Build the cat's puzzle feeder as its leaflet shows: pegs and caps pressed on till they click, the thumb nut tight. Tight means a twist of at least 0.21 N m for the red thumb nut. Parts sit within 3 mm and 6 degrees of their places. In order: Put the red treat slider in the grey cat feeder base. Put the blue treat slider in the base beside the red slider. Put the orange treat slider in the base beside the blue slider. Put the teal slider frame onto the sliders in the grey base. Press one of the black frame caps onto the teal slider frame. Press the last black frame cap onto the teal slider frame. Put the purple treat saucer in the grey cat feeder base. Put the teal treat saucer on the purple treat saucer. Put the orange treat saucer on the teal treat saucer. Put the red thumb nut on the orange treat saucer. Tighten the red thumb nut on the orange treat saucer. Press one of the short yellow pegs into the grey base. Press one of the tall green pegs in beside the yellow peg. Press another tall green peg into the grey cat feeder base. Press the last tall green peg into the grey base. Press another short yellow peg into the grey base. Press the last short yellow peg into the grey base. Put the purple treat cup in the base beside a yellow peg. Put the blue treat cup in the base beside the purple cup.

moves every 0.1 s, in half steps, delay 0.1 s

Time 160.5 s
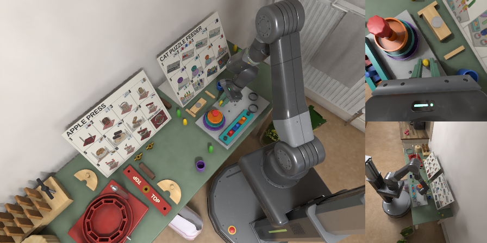C564 R543763404458589485466500594019e567621385

R502496500
hold
hold
R502496500500500500514
R502496500500500500511
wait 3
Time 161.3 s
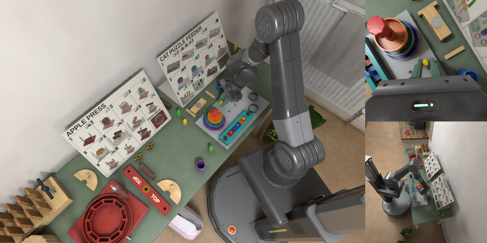C564 R543763404458590485466500594019e567621385

hold
R500490498
R500472498
R498454496
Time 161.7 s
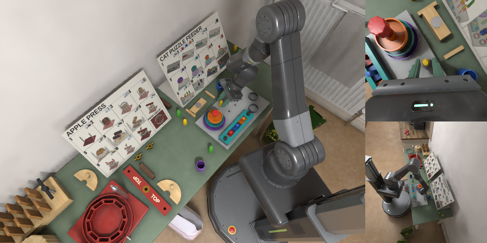C564 R543762404458590485466500594030e567620384

R489442495502502498500
R469444494501506494503
R446460487502510488500
R429478483506514483500
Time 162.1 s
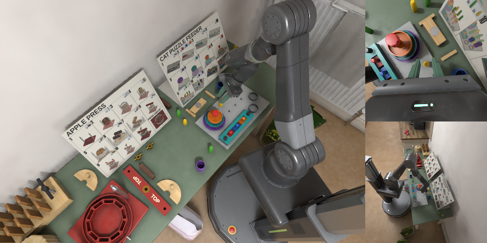C564 R540751404460591487469500595030e567612374

R423490482506516481500
R423496482506516481500
R423498482504518481500
R423496482503518479500
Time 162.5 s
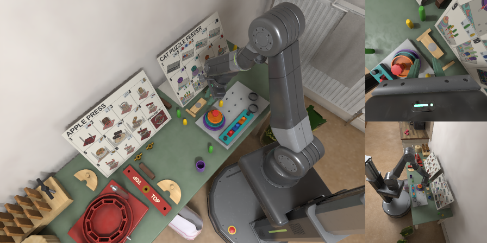C564 R524748400472596494479500598033e555609362

R423496482503518479500
R423496480502518482500
R425496481502518482500
R427502481502516482500
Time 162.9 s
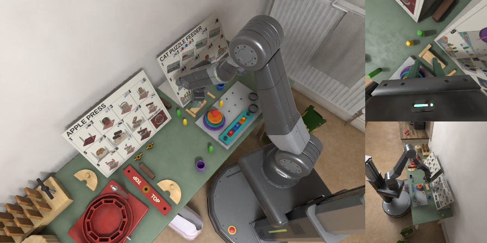C564 R506747396487599499493500600033e543612354

R431510483500514484500
R448518486501510490500
R471524492499504496500
R489518495
